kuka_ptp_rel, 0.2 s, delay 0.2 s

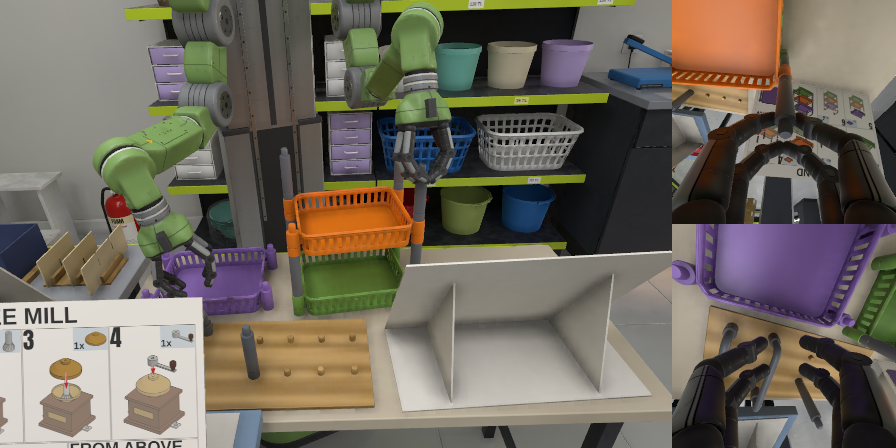R joints 34 -31 36 87 155 118 18, 330 -290 111, 10 25 -96, 0 97 25, 34, tips 18 -25 146, 18 25 146, -18 25 147, -18 -25 147. L joints -8 -25 42 108 132 133 37, 449 143 293, 34 -7 -94, 20 98 0, 13, tips 19 15 145, 18 -14 145, -18 -5 144, -18 4 143. Torso joints 827. Base. Camera 1055 -283 613, -80 33 -50, 39 92 -3

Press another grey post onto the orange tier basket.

R: PTP_REL {A1 -0.09, A2 0.12, A3 -0.04, A4 -0.11, A5 0.00, A6 -0.03, A7 0.10}
R: GRIP(34.6)
L: PTP_REL {A1 0.03, A2 0.14, A3 -0.06, A4 -0.14, A5 0.05, A6 -0.04, A7 0.01}
L: GRIP(0.0)
